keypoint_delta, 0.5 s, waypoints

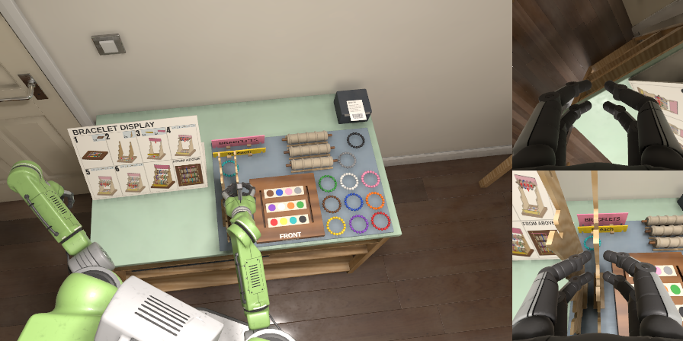R -48 1302 522, -9 65 76, 99 0 12, 17, tips 18 -16 146, 18 16 146, -18 16 147, -18 -16 146. L -636 1349 480, 0 100 0, 46 0 89, 18, tips 18 17 146, 18 -17 147, -18 -17 147, -18 17 147. Base. Camera 1474, 1 91 42, 100 -1 0

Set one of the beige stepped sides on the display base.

R499507507516500503484500499t500511500i500490500m500490500r500508500 L500500499502499505498499497t500500500i500500500m500500500r500500500 B500500500
